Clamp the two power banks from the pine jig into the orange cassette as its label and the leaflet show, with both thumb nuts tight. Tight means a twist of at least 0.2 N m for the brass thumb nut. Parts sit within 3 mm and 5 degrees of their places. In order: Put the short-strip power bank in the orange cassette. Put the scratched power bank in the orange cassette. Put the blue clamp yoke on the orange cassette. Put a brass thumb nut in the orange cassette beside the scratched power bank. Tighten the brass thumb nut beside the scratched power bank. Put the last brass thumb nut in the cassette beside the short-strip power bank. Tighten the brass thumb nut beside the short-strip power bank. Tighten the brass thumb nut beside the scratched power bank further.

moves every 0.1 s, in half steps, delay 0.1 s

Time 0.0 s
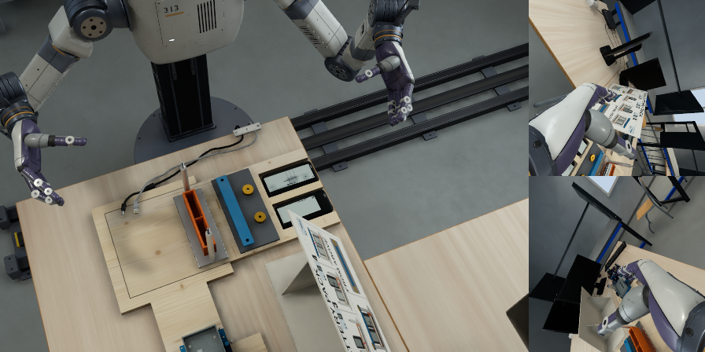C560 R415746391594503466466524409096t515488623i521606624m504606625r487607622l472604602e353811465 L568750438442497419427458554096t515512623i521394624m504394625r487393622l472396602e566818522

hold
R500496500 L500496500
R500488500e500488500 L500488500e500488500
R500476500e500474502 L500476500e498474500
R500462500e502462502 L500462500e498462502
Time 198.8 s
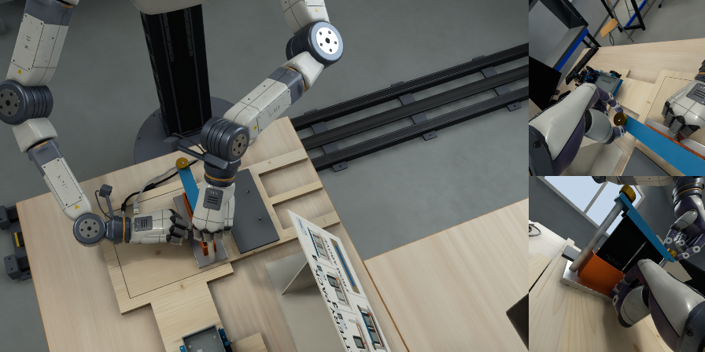C560 R464823395565575507575434509000t521544580i517548624m506544574r490540566l477539560e375772447 L479785378500600500522500597010t512472625i523439625m506455570r490458562l478459556e535747466

Lt502476495i495519493
Lt503485498i498509497
Lt495494499i502500500
R496526502 Lt490499498i505493501
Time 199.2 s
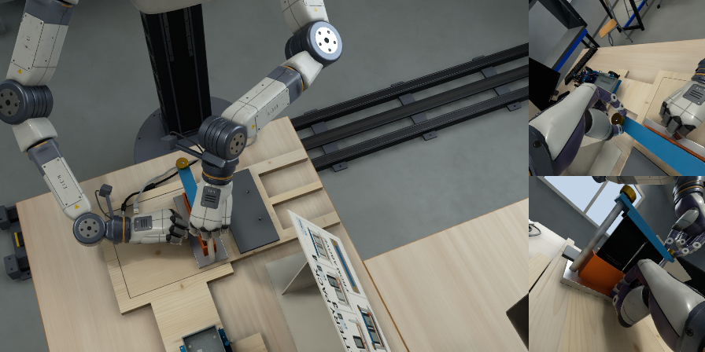C560 R464823395566575507575434509000t521544580i517548624m506544574r490540566l477539560e376772447 L478785378500600500523500597004t508470626i527447624m506455570r490458562l478459556e535747466

Lt491500498i503493501
Lt500503499i498491501
Lt510507500i490492500
Lt514507500i486493500
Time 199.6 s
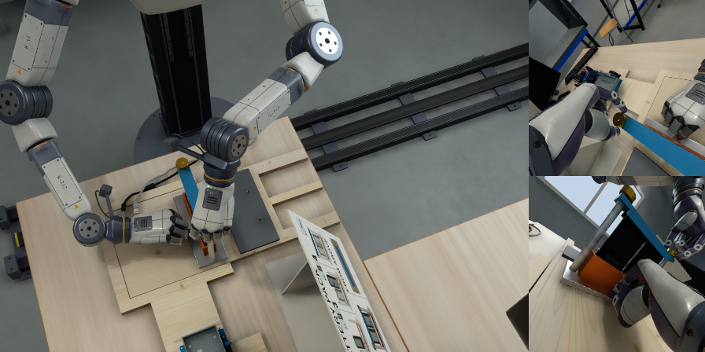C560 R464823395566575507575434509000t521544580i517548624m506544574r490540566l477539560e375772447 L479785378500600500523500597009t500471624i530439625m506455570r490458562l478459556e535747466

Lt499499500i501501500
Lt501499500i499499501m500501502r500501501l500500501
Lt505500500i495497500m500501505r500500502l500500502
Li491496500r500500502
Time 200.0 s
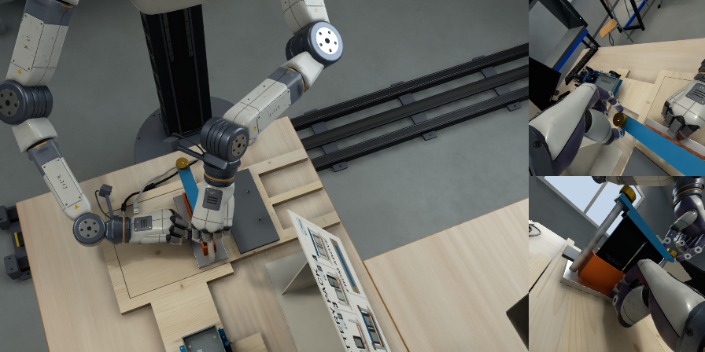C560 R464823395566575507575434509000t521544580i517548624m506544574r490540566l477539560e375772447 L479785378500600500523500597014t507474625i524435626m506456570r490458562l478459556e535747466

L500504496r500500502
L500496496t502494499i498502499r500502502l501502502
L500480496t502488498i500508498m500500498r500501501l501502501
L500464496t502481495i502514496m500500497r500500498l501500498
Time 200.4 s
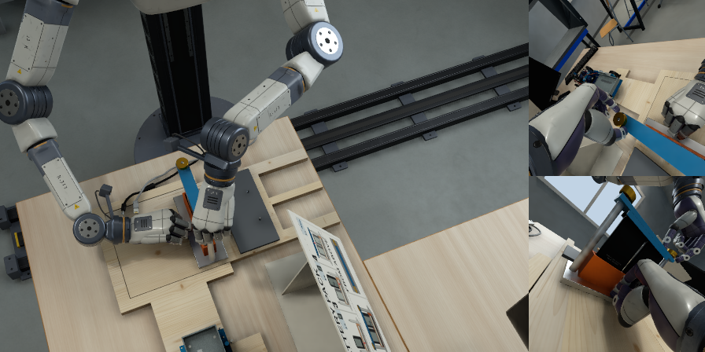C560 R464823395566575507575434509000t521544580i517548624m506544574r490540566l477539560e375772447 L479785378500600500523500597017t514476625i515431625m507457574r490459565l478460558e535747466

L500456496t503478494i503517495m500500497r500500497l501500497
L500466496t502487496i502511497m500500497r500500497
L499482494t499514504i498490504m500500502r500500502l500501503
L500498496r500501503l500501502
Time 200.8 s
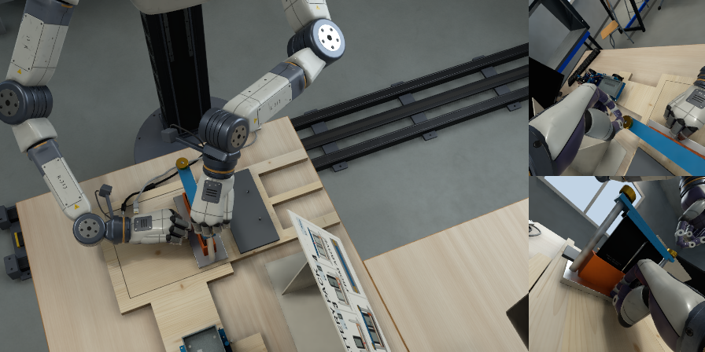C560 R464823395566575507575434509000t521544580i517548624m506544574r490540566l477539560e375772447 L479777378500600500523500597000t516457620i517446622m507457571r490459562l479461556e536743465

Lr500500502
Lm500500502r500500502l500500501
Lt500501500r500500501
hold
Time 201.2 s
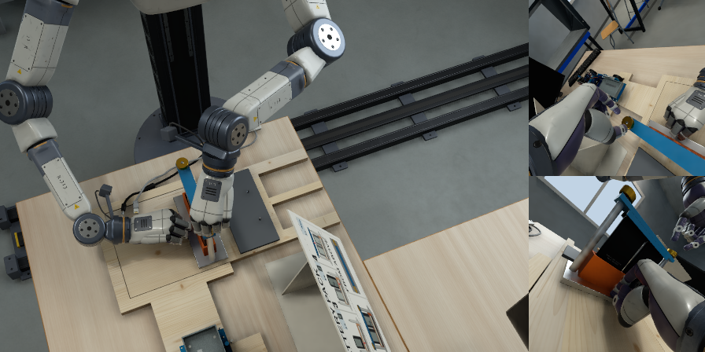C560 R464823395566575507575434509000t521544580i517548624m506544574r490540566l477539560e375772447 L479776378500600500523500597012t515472625i515435626m507457575r490460566l479461559e535743465

hold
L501504494
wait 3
Lt500501500i500498500
Lt500508501i500489501m499500507
Lt500521502i502477502m498488532
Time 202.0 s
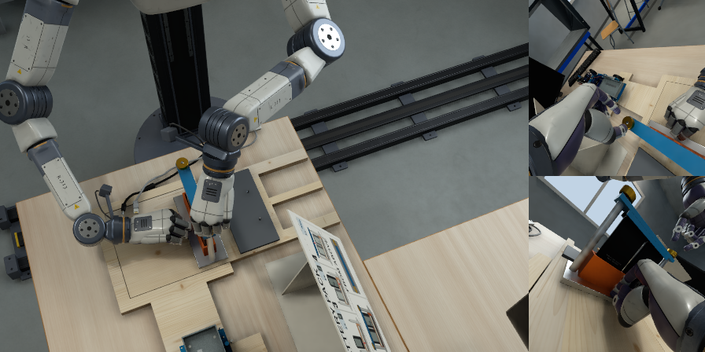C560 R464823395566575507575434509000t521544580i517548624m506544574r490540566l477539560e375772447 L479776377500600500523500597012t515472625i515434626m507457575r490460566l479461559e535743465

Lt500533500i505469500m497463546
Lt501528498i507474498m499443539
Lt500520496i506482496m502450518
Li504492498m502473504
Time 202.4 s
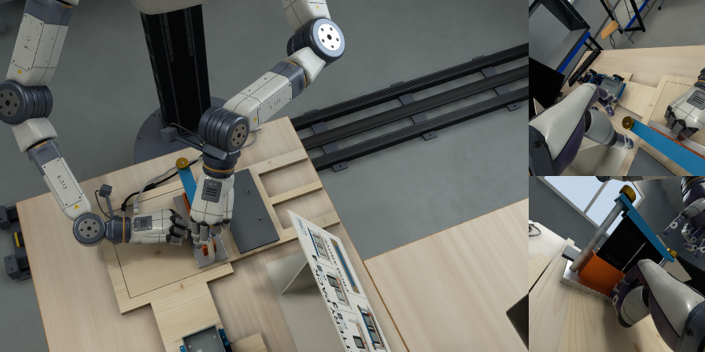C560 R464823395566575507575434509000t521544580i517548624m506544574r490540566l477539560e375772447 L479776377500600500523500597074t515502626i520402627m504424622r490460566l479461559e535743465

Lm502489500
Lt500502500
hold
Lt500487502i500507501m500507500
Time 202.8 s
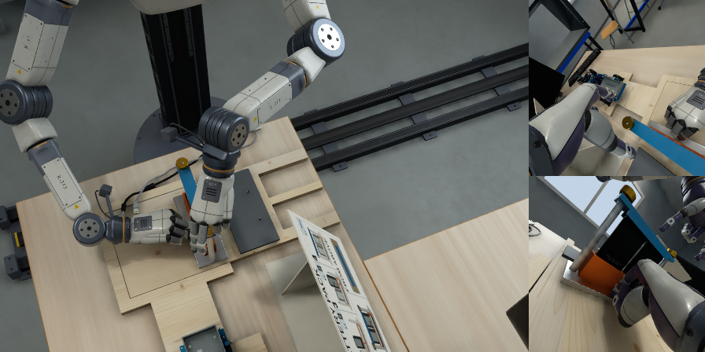C560 R464823395566575507575434509000t521544580i517548624m506544574r490540566l477539560e375772447 L479776377500600500523500597096t515512623i524395625m506395626r490460566l479461559e535743465

L500504498500498500500t500483502i500512501m500511500
L500506498t500486501i500513501m500511500
L500508496500496500500t500491500i500510500m500511500
L500508496500494500500t500491500i500510500m500512500
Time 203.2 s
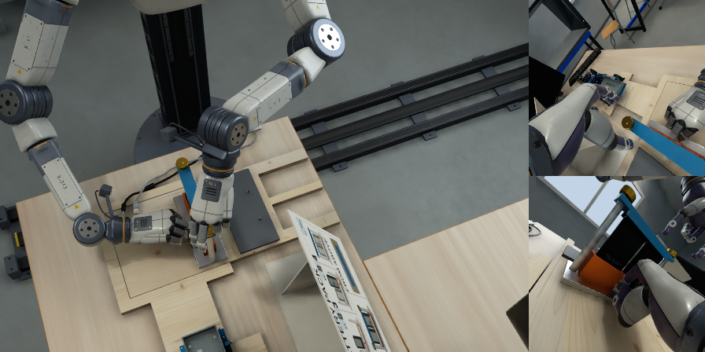C560 R464823395566575507575434509000t521544580i517548624m506544574r490540566l477539560e375772447 L479776378500600500522500598077t515497625i524406626m506404626r490460566l479461559e535743465

L500508496502494500500t500488500i500510500m500512500
L500510498502494500500t500489500i500510500m500512500
L500510498500494500500t500491500i500511500m500512500
L500510498500494500500t500500499i500502499m500502499
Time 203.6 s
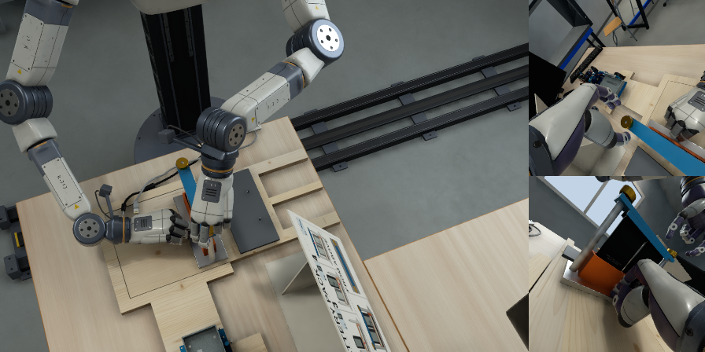C560 R464823395566575507575434509000t521544580i517548624m506544574r490540566l477539560e375772447 L479777378500600500518500598051t515485625i524419626m506419626r490460566l479461559e535744465

L502508496500494500500t501492498i500505499m500505498r500500498l500499499e504494498
L500506496500494500500t500499499m500502499r499500500l500499500e505486495
L500506496t500491499i500507500m500506500r500500499l500500499e505486495
L500506496502498500500t499502501i500499500m500498501r500500501l500500501e504488498
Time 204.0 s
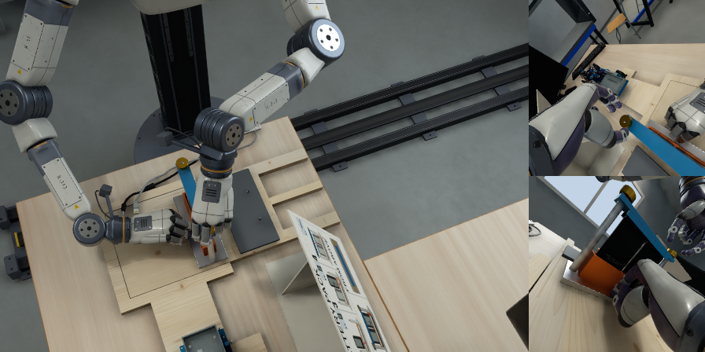C560 R464823395566575507575434509000t521544580i517548624m506544574r490540566l477539560e375772447 L479779378500600500514500599037t516478624i524426625m506426624r490460565l478461559e536743465

Lt500494500i500502500m500502500r500500499l501500500
Lt500503501i500499501m500499501r500500501l501500501
hold
Li500499500
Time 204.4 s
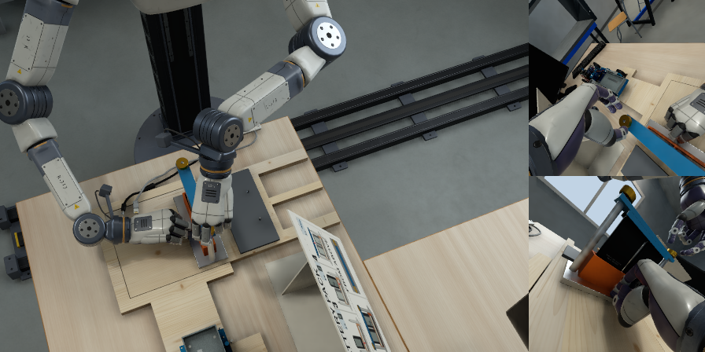C560 R464823395566575507575434509000t521544580i517548624m506544574r490540566l477539560e375772447 L479779378500600500513500599033t515476624i524428625m506428625r490460565l479461559e536741465

hold
L500510498
L500520498t500498500i500501500m500502500
L502528496500498500500t500494500i500505500m500506500
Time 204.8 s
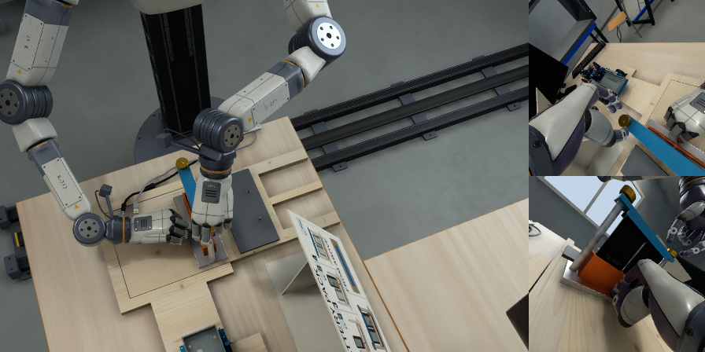C560 R464823395566575507575434509000t521544580i517548624m506544574r490540566l477539560e375772447 L479780378500600500513500599037t515479625i524427625m506427626r490460566l479461560e536742465

L502530496
L500524496t500495500i500505500m500506500
Lt500495500i500505500m500506500
Lt500495500i500505500m500506500
